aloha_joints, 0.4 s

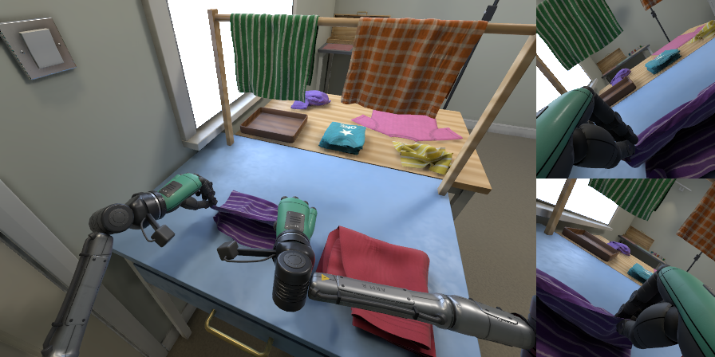R joints 58 27 -84 114 -18 -86 95, 516 14 856, 56 8 -83, 83 -13 55, 0, tips 11 42 124, 19 48 125, 3 50 127, -13 47 121, -27 49 110. L joints 9 15 7 113 53 -53 -30, 552 195 862, 44 -33 -84, -76 36 -54, 0, tips 11 -41 125, 20 -48 125, 4 -51 126, -12 -47 122, -27 -49 109. Torso joints 223. Base. Head 6 32. Camera 155 9 1282, 76 8 -64, 10 -100 -1
[0.155, 0.261, 0.119, 1.974, 0.929, -0.934, -0.527, 0.00, 0.011, -0.041, 0.125, 0.020, -0.048, 0.125, 0.004, -0.051, 0.126, -0.012, -0.047, 0.122, -0.027, -0.049, 0.109, 1.019, 0.470, -1.471, 1.986, -0.320, -1.505, 1.661, 0.00, 0.011, 0.042, 0.124, 0.019, 0.048, 0.125, 0.003, 0.050, 0.127, -0.013, 0.047, 0.121, -0.027, 0.049, 0.110, 0.223, 0.000, 0.000, 0.000, 0.100, 0.551]

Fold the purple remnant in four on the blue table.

[0.025, 0.247, 0.151, 1.968, 1.071, -0.808, -0.704, 0.00, 0.017, -0.060, 0.118, 0.019, -0.039, 0.121, 0.004, -0.044, 0.123, -0.012, -0.048, 0.122, -0.027, -0.050, 0.109, 0.962, 0.449, -1.546, 1.953, -0.469, -1.526, 1.737, 0.00, 0.018, 0.068, 0.112, 0.020, 0.034, 0.119, 0.005, 0.040, 0.121, -0.013, 0.047, 0.121, -0.027, 0.049, 0.110, 0.222, 0.000, 0.000, 0.000, 0.098, 0.551]
